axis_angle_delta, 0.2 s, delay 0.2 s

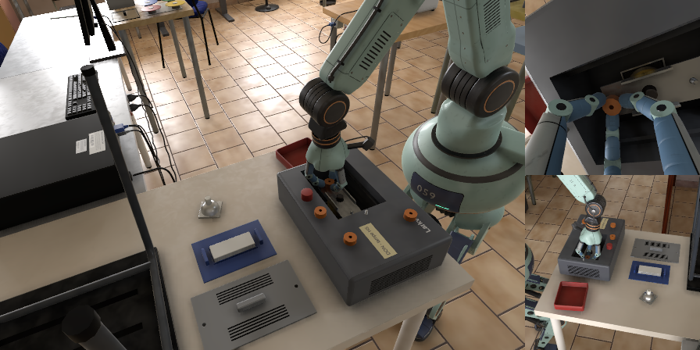R 310 -151 75, -20 -7 -98, 93 31 -21, 19, tips 0 -18 147, 14 10 146, -15 9 147. Base. Camera 825 254 664, -46 -60 -65, -74 67 -9

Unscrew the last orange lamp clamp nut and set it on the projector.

position: -0.1 0.0 0.0; rotation: 0.00 0.00 1.00 51.6; gripper: 0.4; thumb: 0.0 1.1 -0.4; index: -1.0 -0.9 -0.5; middle: 1.2 -0.7 -0.6
